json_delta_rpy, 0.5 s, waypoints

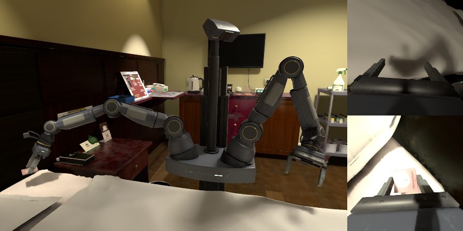R 416 -838 88, 45 -31 -84, -57 -82 0, 65. L 247 400 133, 72 -29 -63, -16 -95 26, 110. Base. Camera 1157 125 559, -94 -28 -21, -28 96 -1

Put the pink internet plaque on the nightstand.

{"right": {"position": {"x": -172.3, "y": 59.6, "z": 4.1}, "rotation": {"roll": -0.1, "pitch": -0.1, "yaw": -33.5}, "grip": 0.52}, "left": {"position": {"x": 0.1, "y": -0.1, "z": 0.1}}}
